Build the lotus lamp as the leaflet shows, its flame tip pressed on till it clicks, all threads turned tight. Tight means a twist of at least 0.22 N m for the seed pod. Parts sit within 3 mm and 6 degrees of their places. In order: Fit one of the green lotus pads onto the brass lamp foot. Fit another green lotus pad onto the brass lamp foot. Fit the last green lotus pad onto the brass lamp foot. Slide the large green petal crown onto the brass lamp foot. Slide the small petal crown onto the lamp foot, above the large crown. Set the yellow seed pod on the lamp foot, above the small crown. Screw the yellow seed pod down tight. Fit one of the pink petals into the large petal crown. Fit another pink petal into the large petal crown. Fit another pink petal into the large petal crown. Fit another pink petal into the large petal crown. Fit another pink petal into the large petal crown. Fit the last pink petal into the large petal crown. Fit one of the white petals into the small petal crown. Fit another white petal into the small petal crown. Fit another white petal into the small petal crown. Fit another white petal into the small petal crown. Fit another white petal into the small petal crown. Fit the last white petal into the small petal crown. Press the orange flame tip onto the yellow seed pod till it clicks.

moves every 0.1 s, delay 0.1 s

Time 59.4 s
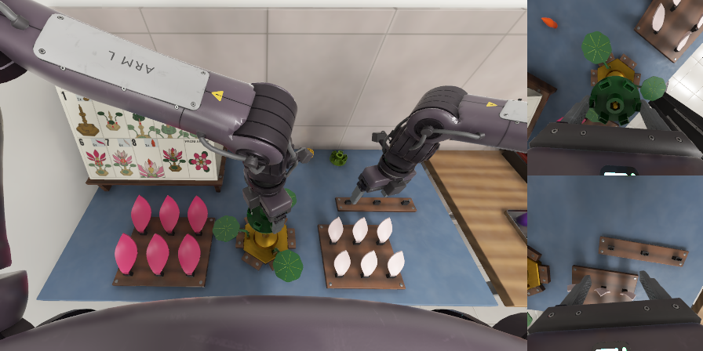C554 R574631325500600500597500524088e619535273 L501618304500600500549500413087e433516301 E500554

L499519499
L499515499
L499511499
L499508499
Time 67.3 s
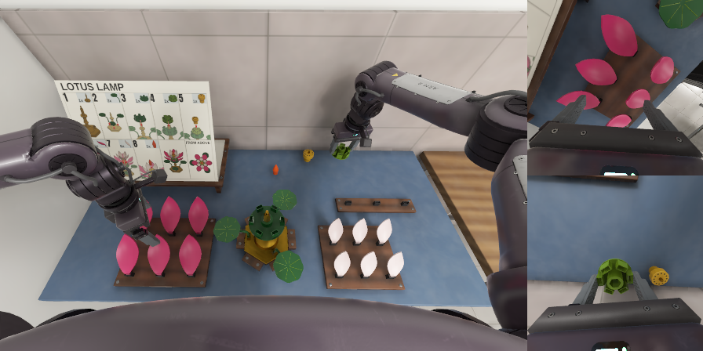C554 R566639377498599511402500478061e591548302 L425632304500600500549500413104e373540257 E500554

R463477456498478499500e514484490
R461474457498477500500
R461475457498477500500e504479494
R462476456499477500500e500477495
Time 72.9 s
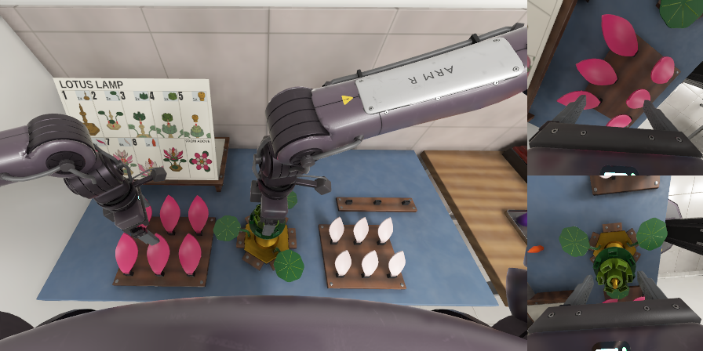C554 R502616304490599500499500400080e578520301 L425631304500600500549500413104e373540257 E500554

R517473527
R523487539e513495492
R526502547500503500500e508501497
R525513549500509499500
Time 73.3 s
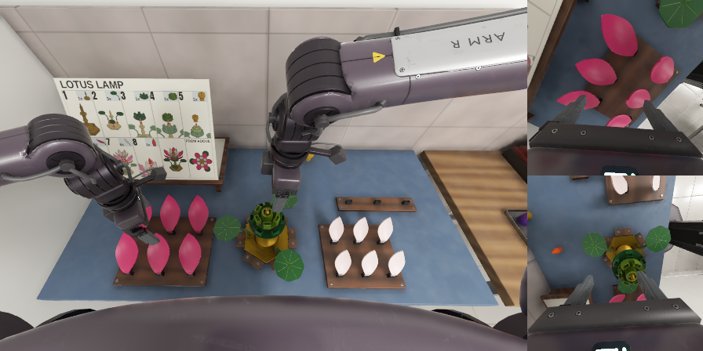C554 R510607319489599500499500400080e586517297 L425631304500600501549500413104e373540257 E500554

R525519547500518499500
R525520546500529498500
R526520546500536498500
R526520547500538499500e491517511
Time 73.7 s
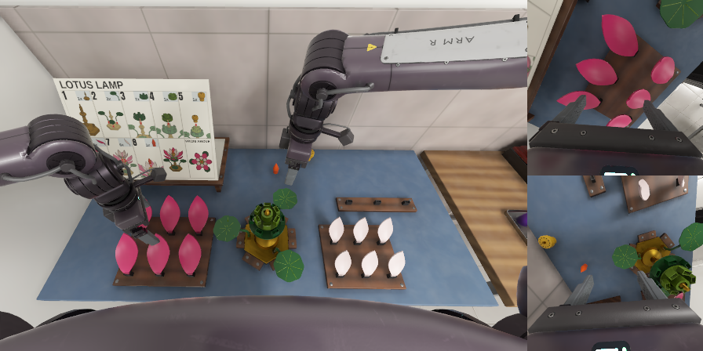C554 R520615341492600502465499406080e585524300 L425631304500600500549500413104e373540257 E500554

R526520547501539499500e489517511
R525520547501539499500e486519512
R525521547501539500500
R525520548502539500500
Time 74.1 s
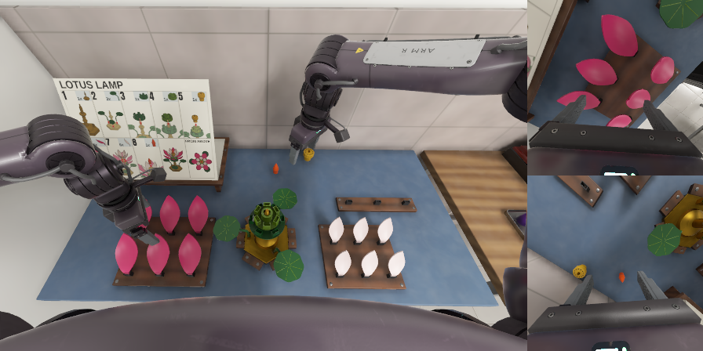C554 R531624362496600506419500442080e580532305 L425631304500600501549500413104e373540257 E500554

R524521545503537500500
R521522539503533500500
R516522529502525500500
R509519517502515500500
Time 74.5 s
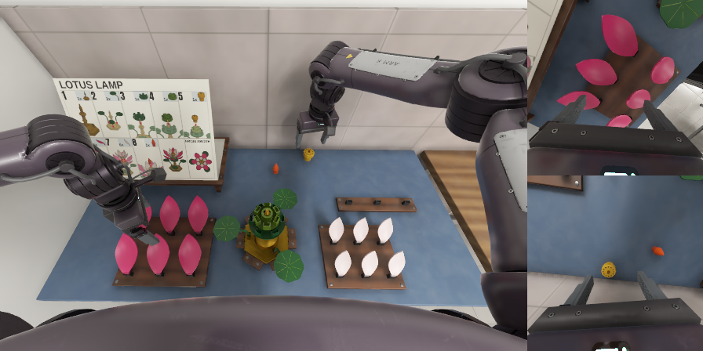C554 R540632379499600509401500486080e573541309 L425631304500600501549500413104e373540256 E500554

R504513507502508501500
R502506501
hold
R500499498
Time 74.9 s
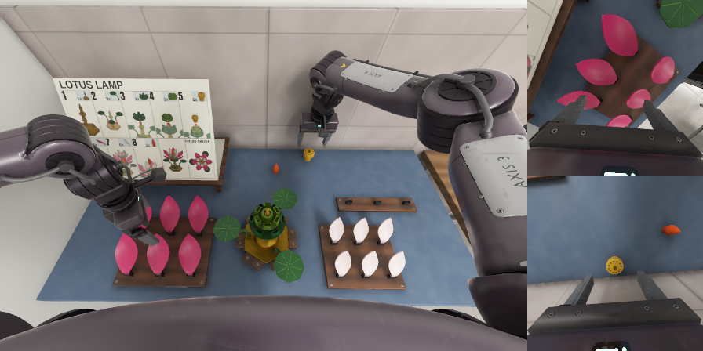C554 R543638385500599511400500501080e569547310 L425631303500600501549500413104e373540256 E500554

hold
hold
hold
hold
hold
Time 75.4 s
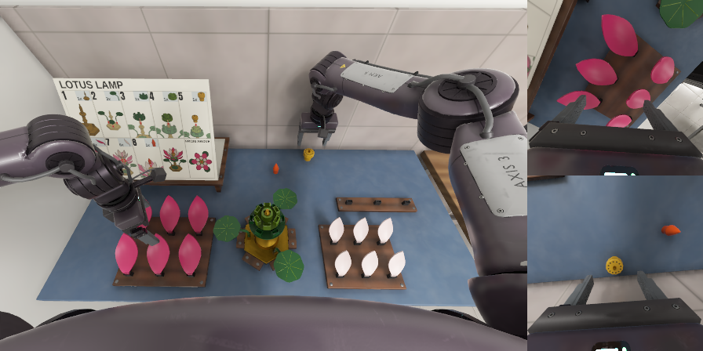C554 R543638385500599511400500501080e569547310 L425631303500600500549500413104e373540256 E500554

R501499498
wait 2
R501509498500500500480
R501519499
R501528500
R501531501500500500500
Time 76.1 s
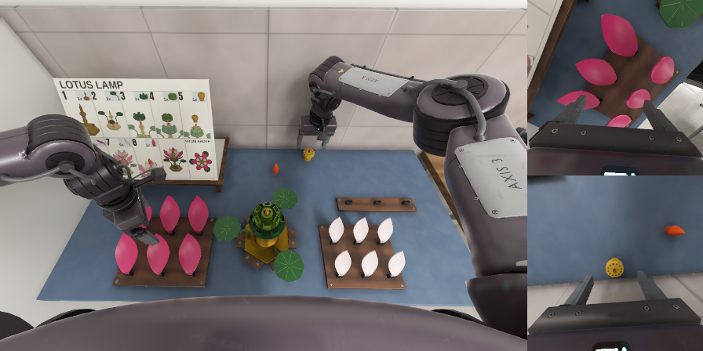C554 R543643385500599511400500501074e567550310 L425631304500600501549500413104e373540257 E500554

R501526500
R501517500
R501507499
R501501498
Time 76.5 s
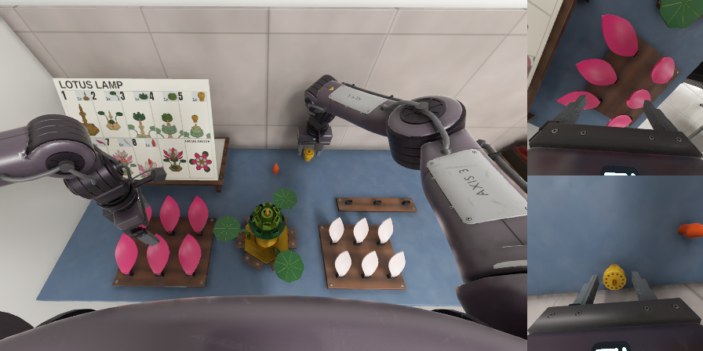C554 R543654386500599510400500501060e562558310 L425631303500600500549500413104e373540256 E500554

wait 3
R501499497500500500460
R501499497500500500460
R502499498500500500460
hold
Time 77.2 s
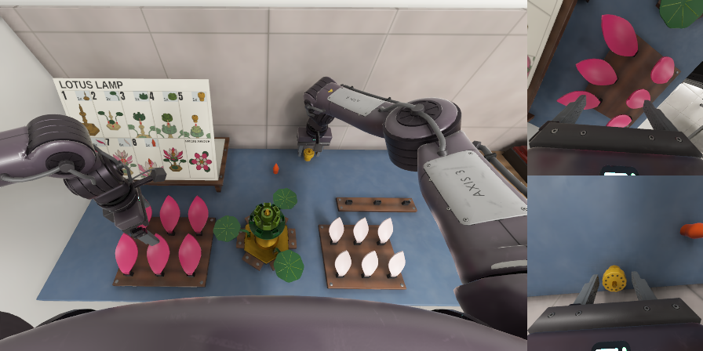C554 R543654386500599510400500501044e562558310 L425631304500600500549500413104e373540256 E500554

R501499498500500500460
R500499497500500500490
R501495497500500500490
R501486498500500500490
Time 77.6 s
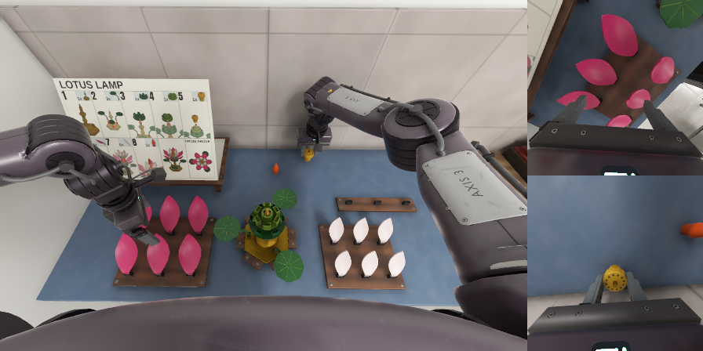C554 R543654386500599510400500501039e562558310 L425631303500600500549500413104e373540256 E500554

R502473495500497500500e509478501
R502460489500491499500e520468499
R503459479499481498500e525465495
R503469466498467496500
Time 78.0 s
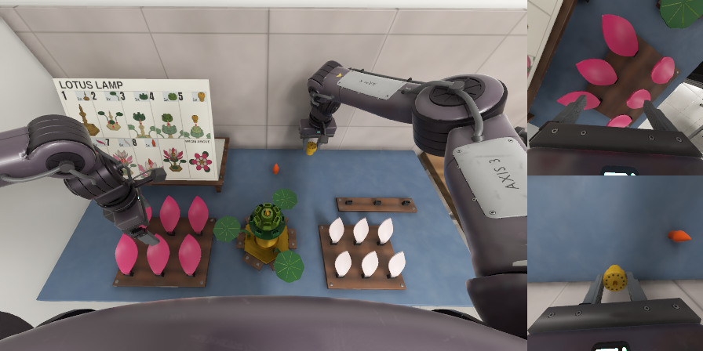C554 R543641383500599511400501490039e568549310 L425631303500600500549500413104e373540256 E500554

R502477459497457495500
R501480458497455495500
R498482459496455496500
R497483460496455496500
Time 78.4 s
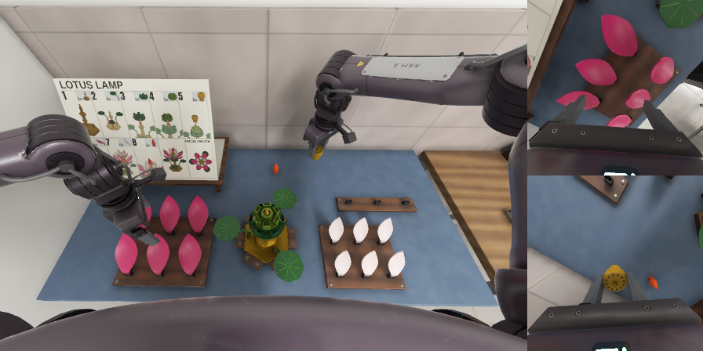C554 R543630364502600507432507427039e583532304 L425631304500600500549500413104e373540257 E500554

R495482462496454496500e511484490
R492482463496454497500e508483490
R490482464496455497500e504480490
R489482464497455498500e500480491
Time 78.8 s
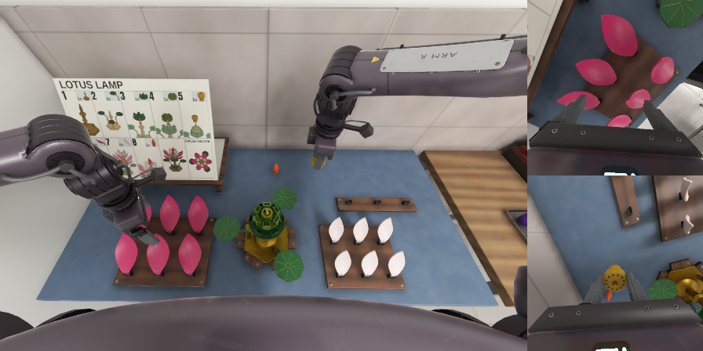C554 R540623350503600504487505401039e587525300 L425631304500600500549500413104e373540257 E500554

R487482465496455498500e498480491
R486482467496455498500e494481493
R484482468496455498500e492481493
R482482469496455499500e490481493
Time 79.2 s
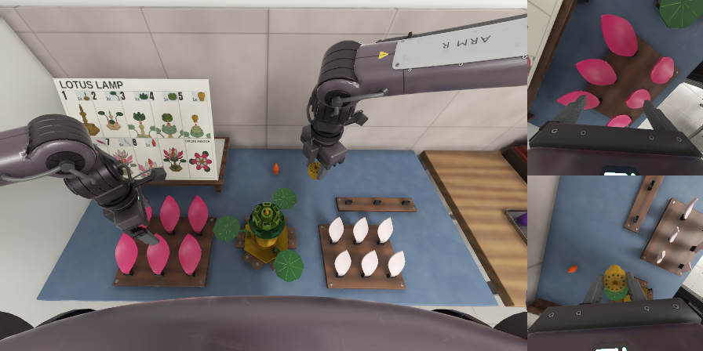C554 R533614333505600501561498421039e587514294 L425631304500600500549500413104e373540257 E500554

R480482469495455499500
R478481470495455500500
R476482471495455500500
R474482472495455500500e480482494
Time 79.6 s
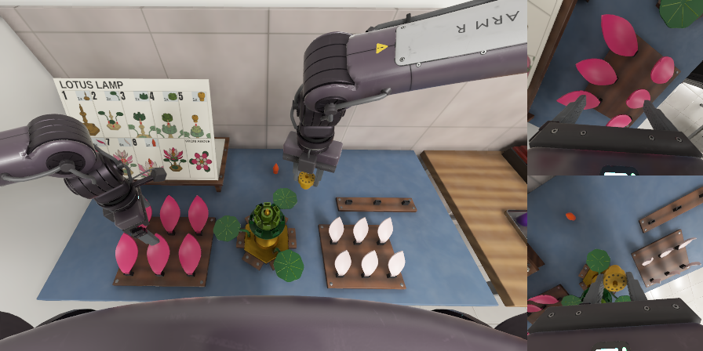C554 R523606321506600498598494479039e581506291 L425631304500600500549500413104e373540257 E500554

R473482473495455501500e477481493
R471482474495455501500
R471483476495456502500
R472486479494459502500
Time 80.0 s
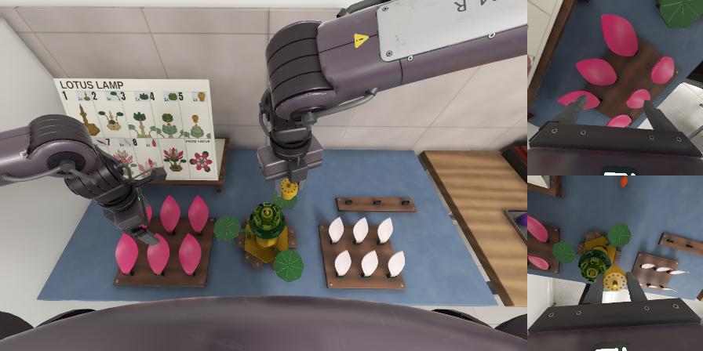C554 R510599309507600495588496547039e571498288 L425631304500600500549500413104e373540257 E500554

R476494483495467502500
R484504488497478501500
R492508493499488501500
hold
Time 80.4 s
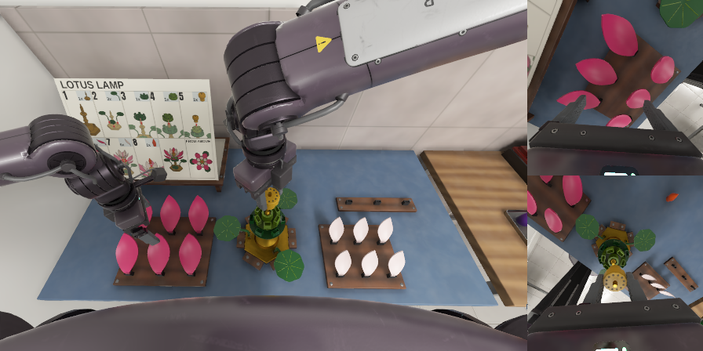C554 R503599304509599493566500575039e565497288 L425631304500600500549500413104e373540257 E500554

hold
R501499499
R500500499500500500500
hold
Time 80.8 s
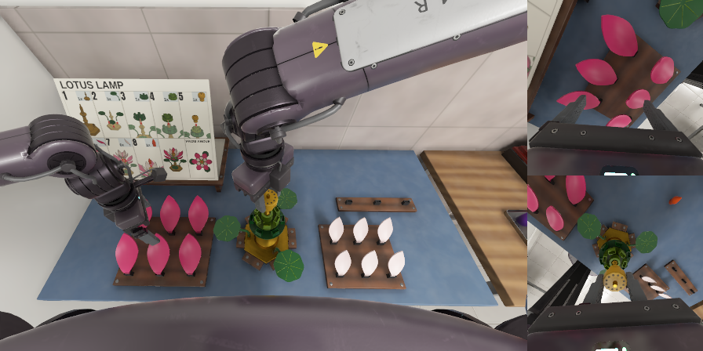C554 R502599304508599493565500576039e564497288 L425631304500600500549500413104e373540257 E500554

hold
hold
hold
R502499499
hold
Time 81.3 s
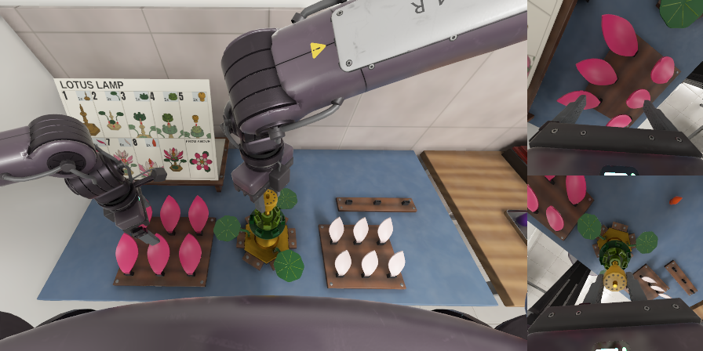C554 R502600304508599493565500576039e564497289 L425631304500600500549500413104e373540257 E500554

hold
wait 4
R501505499499500499500e493501501
R500511500
R500513500499500499500
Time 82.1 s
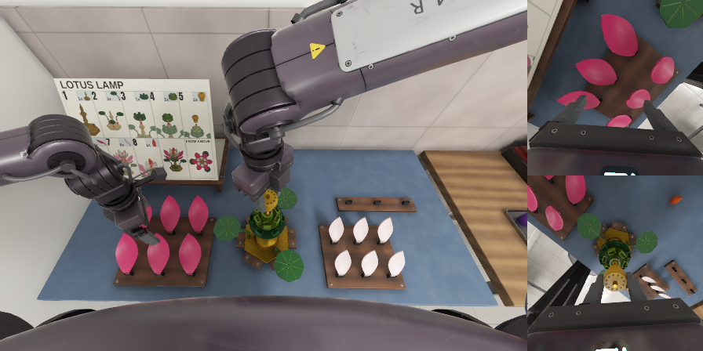C554 R502600304509599492565500576039e563497289 L425631304500600500549500413104e373540257 E500554

R501511499
R502510499
R502508499
R501504499
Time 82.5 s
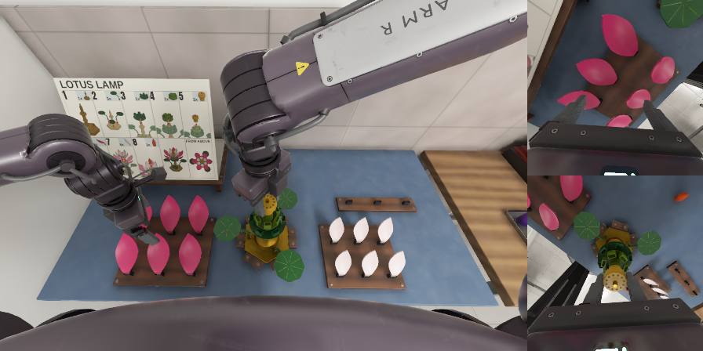C554 R502606304510599491565500576039e561500291 L425631304500600500549500413104e373540257 E500554

hold
hold
R500500500500508500500
R500500499500517500500
